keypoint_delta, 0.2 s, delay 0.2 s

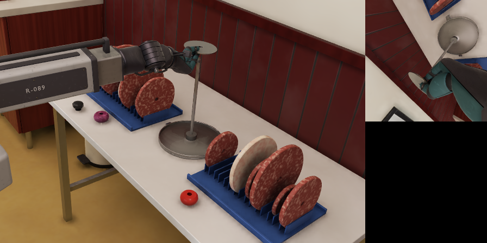R 80 514 1301, 45 -29 84, 26 95 19, 0, tips 19 45 121, 20 60 122, 3 57 123, -12 54 119, -28 73 108. Base. Camera 886, 4 52 86, 100 -7 0

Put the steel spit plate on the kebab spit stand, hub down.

R499511501497496499499495499t500530479i499482494m501490495r500499500l500500500 B500500500
